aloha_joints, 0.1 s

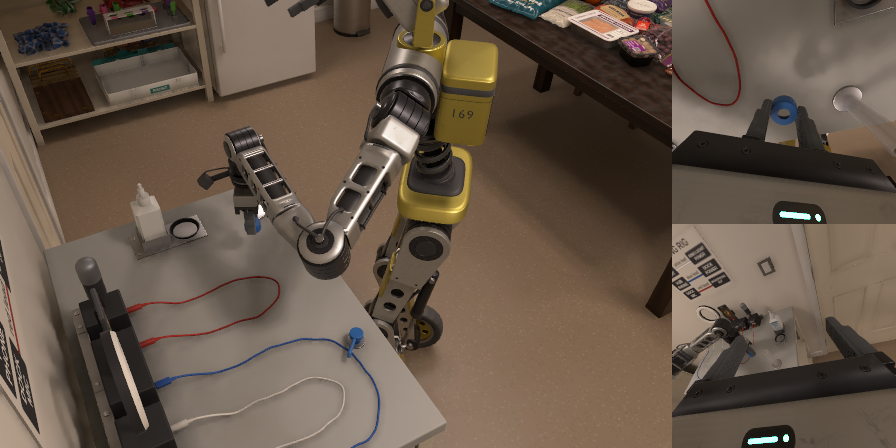R joints 69 65 -31 142 -100 58 44, 375 -104 405, 65 70 -30, 69 -71 -16, 110. L joints 32 63 -34 124 -108 104 60, 349 293 88, 0 0 -100, 23 -97 0, 34. Torso joints 473. Base. Camera -39 1227 1016, 15 -71 -68, -98 -21 0
[0.565, 1.108, -0.586, 2.163, -1.881, 1.807, 1.041, 0.31, 1.210, 1.128, -0.546, 2.483, -1.748, 1.012, 0.769, 1.00, 0.473, 0.000, 0.000, 0.000]

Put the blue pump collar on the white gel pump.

[0.829, 1.053, -0.731, 1.991, -1.825, 1.854, 1.062, 0.22, 1.207, 1.129, -0.546, 2.483, -1.749, 1.009, 0.767, 1.00, 0.474, 0.000, 0.000, 0.000]
